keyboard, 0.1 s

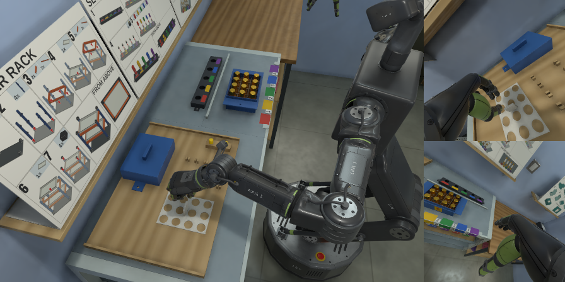R 462 610 1260, 0 100 0, -88 0 48, 96, tips 15 -12 123, 21 106 124, 4 106 125, -13 107 122, -28 104 102. L -85 831 514, -7 100 2, 97 7 -23, 18, tips 15 -30 124, 23 -63 126, 6 -63 126, -10 -40 66, -21 -39 60. Base. Camera 1778, 0 75 66, 100 0 0

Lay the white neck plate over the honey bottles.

L> f2
